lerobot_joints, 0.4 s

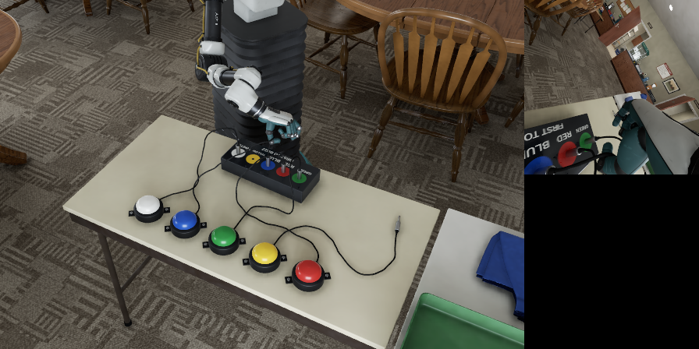R joints 25 21 93 57 -76 -64, 576 -252 173, 40 5 -92, 41 88 22, 19, tips 19 23 105, 17 70 108, 7 43 74, -10 40 66, -21 39 60. Torso joints 387. Base. Camera 1700 -1032 1315, -62 38 -68, 52 85 0
{"j1.pos": 25.3, "j2.pos": 21.4, "j3.pos": 93.5, "j4.pos": 56.6, "j5.pos": -76.3, "j6.pos": -63.5, "grip.pos": 20, "thumb_x.pos": 19.4, "thumb_y.pos": 22.8, "thumb_z.pos": 105.2, "index_x.pos": 17.3, "index_y.pos": 69.9, "index_z.pos": 107.7, "middle_x.pos": 6.5, "middle_y.pos": 43.2, "middle_z.pos": 74.4, "ring_x.pos": -9.8, "ring_y.pos": 39.9, "ring_z.pos": 65.8, "little_x.pos": -21.3, "little_y.pos": 39.0, "little_z.pos": 59.7, "t1.pos": 386.6, "forward.pos": 0.0, "left.pos": 0.0, "turn_left.pos": 0.0}

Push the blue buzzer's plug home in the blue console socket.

{"j1.pos": 25.4, "j2.pos": 21.2, "j3.pos": 93.5, "j4.pos": 56.3, "j5.pos": -76.4, "j6.pos": -63.5, "grip.pos": 19, "thumb_x.pos": 17.7, "thumb_y.pos": 22.9, "thumb_z.pos": 106.5, "index_x.pos": 17.3, "index_y.pos": 70.0, "index_z.pos": 107.7, "middle_x.pos": 6.5, "middle_y.pos": 43.8, "middle_z.pos": 73.7, "ring_x.pos": -10.2, "ring_y.pos": 40.8, "ring_z.pos": 65.9, "little_x.pos": -21.1, "little_y.pos": 38.7, "little_z.pos": 59.8, "t1.pos": 386.7, "forward.pos": 73.0, "left.pos": 32.8, "turn_left.pos": -0.1}
